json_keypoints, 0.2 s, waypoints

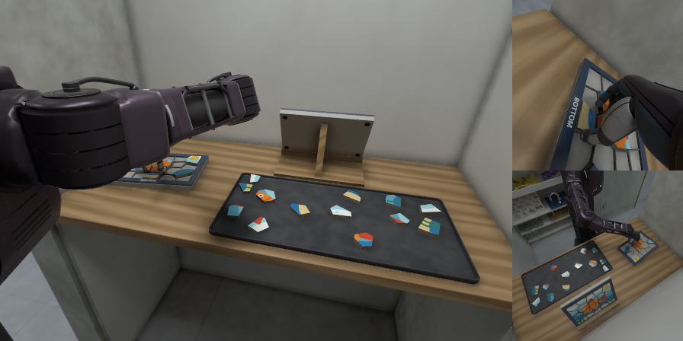R 542 -47 867, 3 2 -100, 39 92 3, 27, tips 12 12 104, 12 67 106, 6 36 62, -8 34 55, -18 33 49. Base. Camera -230 -351 1307, 87 -1 -50, -1 -100 0
{"arm": {"points": [538.4, -48.7, 986.9, 532.5, -68.0, 866.4, 550.7, -25.2, 867.6], "thumb": [12.5, 12.3, 104.5], "index": [12.4, 66.6, 105.8], "middle": [5.6, 36.3, 62.2], "ring": [-8.2, 33.9, 55.1], "little": [-18.2, 33.0, 49.4]}, "base": [0.0, 0.0, 0.000]}

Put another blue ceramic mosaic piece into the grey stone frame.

{"arm": {"points": [532.0, -72.9, 1003.9, 520.0, -97.2, 883.4, 548.9, -46.7, 884.5], "thumb": [12.5, 4.5, 104.5], "index": [12.4, 74.3, 105.8], "middle": [5.6, 36.3, 62.3], "ring": [-8.3, 33.9, 55.2], "little": [-18.1, 33.1, 49.3]}, "base": [0.2, -0.1, 0.000]}
